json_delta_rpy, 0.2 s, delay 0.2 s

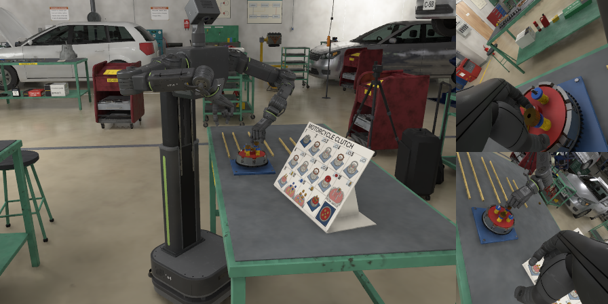R 454 -297 1137, -1 0 -100, 17 99 0, 21, tips 13 16 104, 13 62 105, 5 36 62, -9 33 56, -18 33 49. L 374 52 962, 0 0 -100, 32 95 0, 24, tips 13 -16 104, 11 -68 105, 6 -36 61, -9 -35 52, -19 -34 47. Base. Camera 1432 -1427 1504, -61 73 -31, 77 64 0

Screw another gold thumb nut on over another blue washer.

{"right": {"position": {"x": -0.2, "y": 0.7, "z": 0.2}}, "left": {"position": {"x": 18.7, "y": 9.0, "z": 0.0}, "grip": 0.24, "index": {"index_x": 0.1, "index_y": 2.3, "index_z": -0.7}}}
